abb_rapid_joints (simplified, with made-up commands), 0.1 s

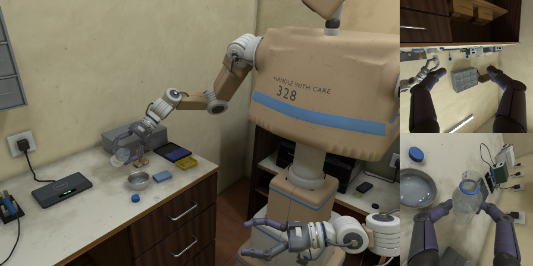R joints -16 31 35 106 -47 -30 75, 412 -526 887, 81 -7 -59, 47 -52 71, 42, tips 0 -31 145, 0 28 146. L joints 4 24 -34 98 -24 -2 -74, 392 31 870, 53 -81 -24, 84 54 5, 80, tips 0 49 146, 0 -48 146. Torso joints 533. Camera 864 320 1431, -64 -63 -44, -70 72 0
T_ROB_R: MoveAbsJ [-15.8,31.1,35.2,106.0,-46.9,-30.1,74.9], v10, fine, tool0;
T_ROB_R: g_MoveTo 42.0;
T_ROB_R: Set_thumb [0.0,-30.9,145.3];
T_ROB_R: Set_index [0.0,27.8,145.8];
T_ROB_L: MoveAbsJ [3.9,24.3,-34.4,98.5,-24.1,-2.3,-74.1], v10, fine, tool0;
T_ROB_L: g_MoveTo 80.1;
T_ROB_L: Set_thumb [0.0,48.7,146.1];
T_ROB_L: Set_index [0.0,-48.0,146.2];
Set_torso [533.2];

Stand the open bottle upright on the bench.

T_ROB_R: MoveAbsJ [-10.6,34.0,34.7,101.9,-54.7,-26.8,86.4], v300, fine, tool0;
T_ROB_R: g_MoveTo 27.5;
T_ROB_R: Set_thumb [0.0,-3.3,135.3];
T_ROB_R: Set_index [0.0,-12.2,127.9];
T_ROB_L: g_MoveTo 80.2;
T_ROB_L: Set_thumb [0.0,48.6,146.2];
T_ROB_L: Set_index [0.0,-48.8,146.4];
